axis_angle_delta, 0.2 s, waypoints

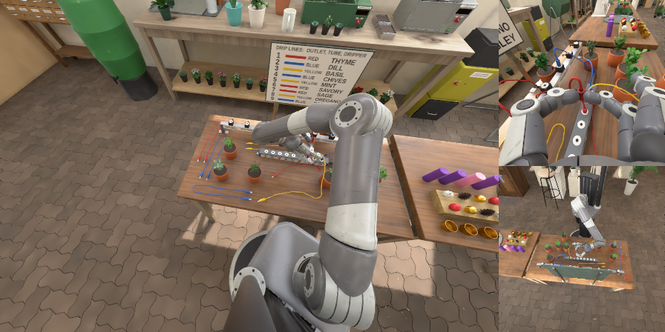R 593 235 178, 61 -68 -40, -77 -63 -10, 6, tips 0 -17 158, 30 94 176, 0 13 161, -30 95 177. Base. Head 35 61. Camera -6 195 858, 40 28 -87, 57 -82 0

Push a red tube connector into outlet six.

position: -0.2 1.7 -3.6; rotation: 0.88 0.46 -0.10 2.7; gripper: 0.0; thumb: 0.0 1.6 -1.1; index: 0.0 0.0 0.0; middle: 0.0 -2.4 -1.6; ring: 0.0 0.0 0.0
base: 0.0 0.0 0.0
